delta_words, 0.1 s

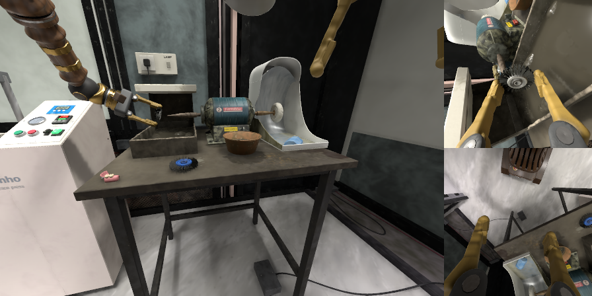R 182 -39 199, 0 100 0, -83 0 55, 100. L -259 60 582, 79 43 43, -14 81 -57, 58. Camera 180, 0 32 95, 100 1 0

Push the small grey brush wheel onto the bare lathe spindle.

R right 0 L left 21 down 7 away 33 tipnear 7 ccw 10 tipright 5 close 13
